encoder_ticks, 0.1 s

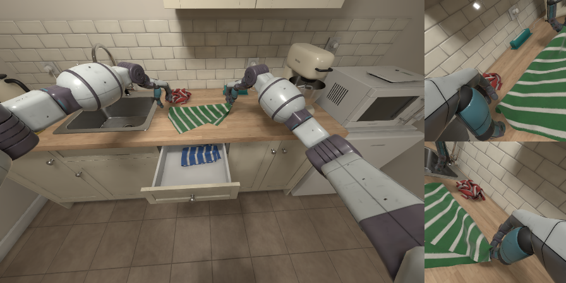R joints 82 28 -42 70 51 -63 2, 972 -189 1002, 12 6 -99, 92 38 13, 0, tips 23 54 153, 30 74 154, 6 64 156. L joints 106 36 -85 64 83 -45 0, 988 208 1016, 11 -4 -99, -88 46 -11, 54, tips 21 -21 153, 30 -95 155, 6 -95 154. Torso joints 482. Base. Head -5 45. Camera 196 -7 1448, 70 -6 -71, -9 -100 0
2985,2367,1576,2846,2629,1327,2072,0,23,54,153,30,74,154,6,64,156,3251,2457,1079,2775,2998,1541,2053,54,21,-21,153,30,-95,155,6,-95,154,482,0,0,2048,1992,2560

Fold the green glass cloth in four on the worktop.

2985,2366,1576,2845,2629,1327,2071,0,23,67,148,29,67,152,7,57,152,3262,2480,1055,2843,2949,1527,2158,54,21,-21,153,30,-95,155,6,-95,154,482,0,0,2048,1992,2560
